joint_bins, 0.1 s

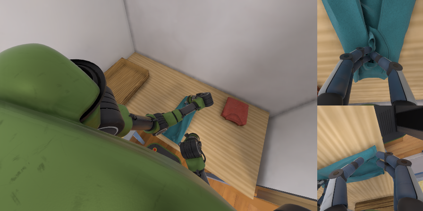R joints -54 -27 136 -33 -88 -112, 268 -50 102, 0 14 -99, -96 28 3, 28, tips 0 -23 145, 12 22 147, -12 22 146. L joints -29 21 75 -40 -106 -81, 544 39 38, 0 0 -100, 22 98 0, 0, tips 0 7 146, 12 -5 147, -12 -5 147. Torso joints 658. Base. Camera 85 34 843, 38 25 -89, 55 -84 0

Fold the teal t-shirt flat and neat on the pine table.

128 128 128 128 128 128 56 128 128 128 128 128 128 128 128 128 129 127 129 128 128 128 0 128 128 128 128 128 128 128 128 128 128 128 128 128
